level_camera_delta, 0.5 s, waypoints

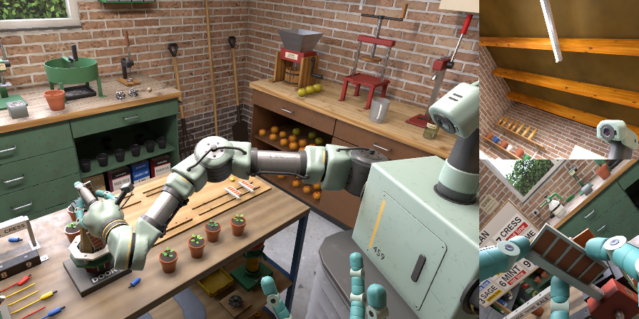R -360 511 710, -68 -3 73, 20 95 23, 45, tips 0 -36 147, 29 18 147, -17 11 147. L 136 338 311, -20 -83 53, 29 -56 -77, 142, tips 0 82 147, 71 -41 147, -71 -41 147. Base. Camera 813, 2 48 88, 100 -5 0

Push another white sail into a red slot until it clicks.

R505488509494500503511t500493500i505502500m495502500 L497500502500500500500 B500500500
